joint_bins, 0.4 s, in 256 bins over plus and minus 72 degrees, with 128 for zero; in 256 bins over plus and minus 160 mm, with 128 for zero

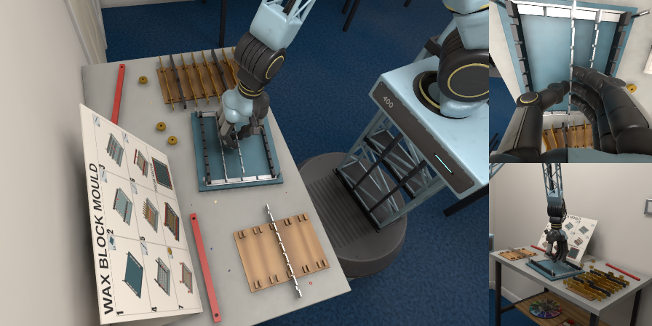R joints 50 34 32 129 -47 23 38, 534 -199 865, 8 -2 -100, 95 -31 8, 0, tips 0 -12 175, 30 8 178, 0 9 177, -30 9 178. Torso joints 505. Camera 836 243 1610, -32 -40 -86, -88 46 11

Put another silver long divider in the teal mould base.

125 130 124 128 125 125 131 0 128 128 128 128 128 128 128 128 128 128 128 128 128
